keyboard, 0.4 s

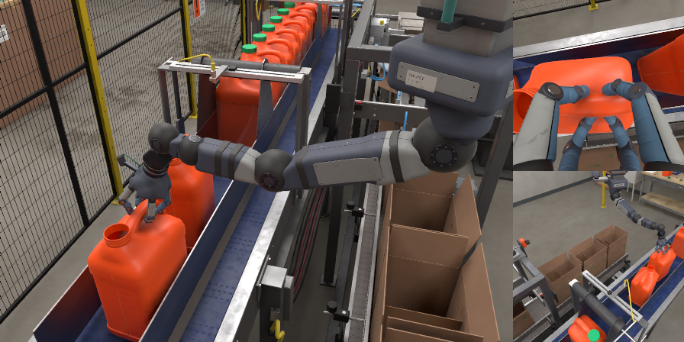R -302 740 946, -35 93 12, 89 29 35, 36, tips 0 -29 145, 25 -7 144, -4 24 144, -21 9 145. Base. Camera 1538, 0 55 84, 100 1 0

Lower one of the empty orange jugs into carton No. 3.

> r25 x15 index 0 4 0 middle 1 1 0 ring 0 -4 0
